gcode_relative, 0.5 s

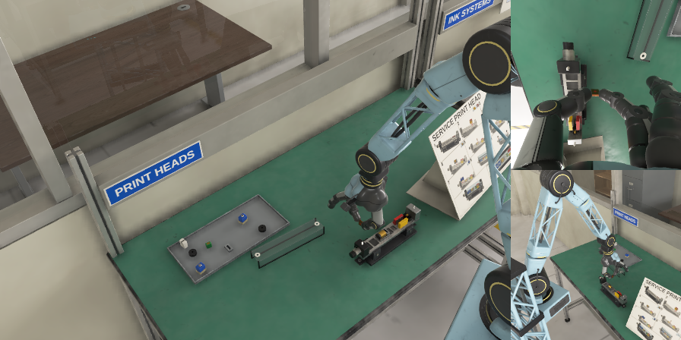R 515 -160 114, 12 -4 -99, 94 -32 12, 10, tips 0 -19 175, 30 95 176, 0 15 178, -30 95 176. Base. Camera 107 789 1279, 47 -56 -68, -81 -57 -8

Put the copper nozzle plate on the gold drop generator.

G91 G1 X-53.5 Y-35.7 Z-10.3 A1.0 B3.0 C0.2 S0.0
